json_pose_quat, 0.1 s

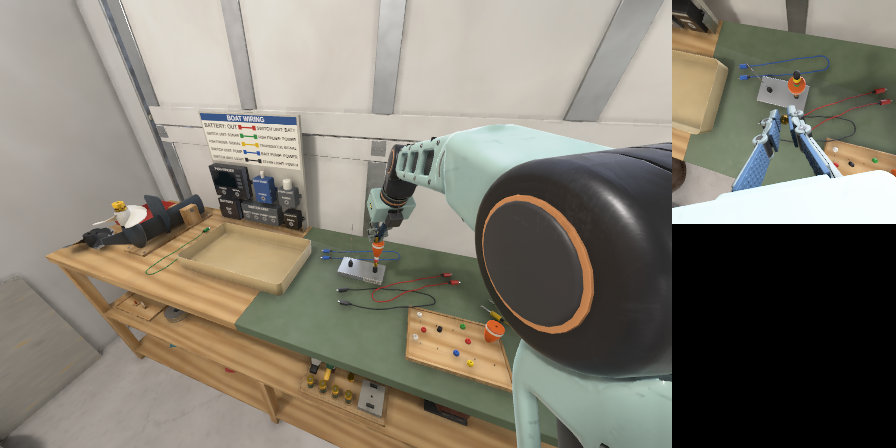R 503 418 237, 31 31 -90, 72 -70 1, 15. Camera -8 188 616, 68 51 -53, 60 -80 0
{"arm": {"position": [0.503, 0.418, 0.237], "rotation": [0.084, -0.897, -0.380, -0.209], "gripper": 0.015}}

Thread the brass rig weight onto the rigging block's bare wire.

{"arm": {"position": [0.513, 0.469, 0.254], "rotation": [0.078, -0.907, -0.352, -0.216], "gripper": 0.010}}
